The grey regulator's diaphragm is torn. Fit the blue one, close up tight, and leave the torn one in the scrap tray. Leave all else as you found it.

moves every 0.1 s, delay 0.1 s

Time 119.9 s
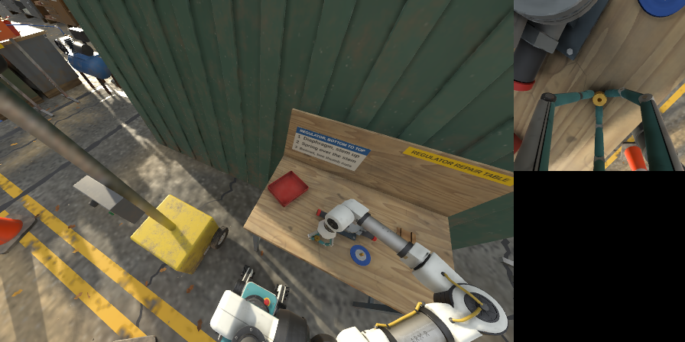C555 R574729308500600500462500407025t500481698i517509699m483509699e631639243

R498484500t500497500i503502499m498501499
R499472500501502500500t500491501i508505500m492505500
R501461500501508500500t500485501i512507501m487508501
R510450501500521500500t500484501i514508501m486509501
R521444502500535500500m490506501e500478481
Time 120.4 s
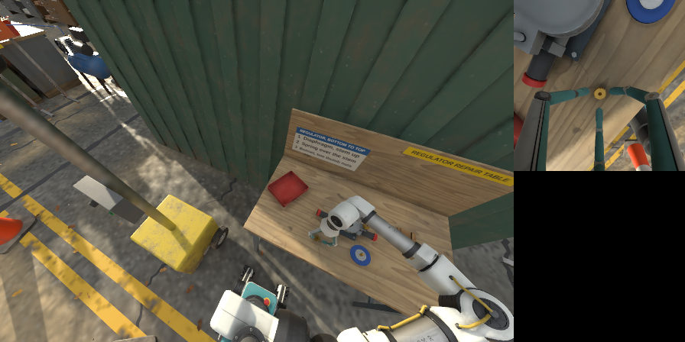C555 R575719308500600501457500410051t500468699i527516699m472516699e631636241

R534445504500547500500t500495500
R543449506500554500500
R549457507499558500500
R552462507499560500500
R554468507499561499500e500490485
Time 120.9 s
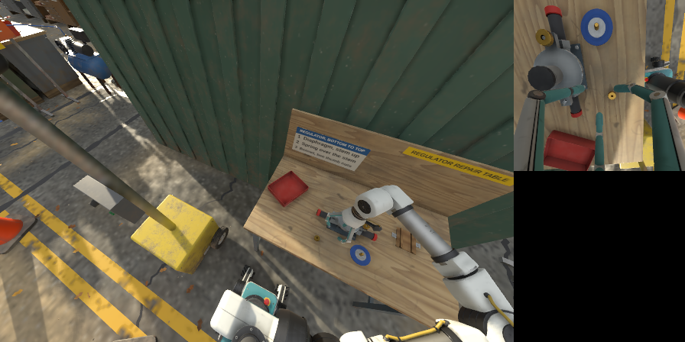C555 R592697311499600500406499465067t500460699i534520699m465520700e632628232

R556471507500560499500
R558478508500559499500
R559487508500557499500
R553505507500551499500
R543520505500543499500
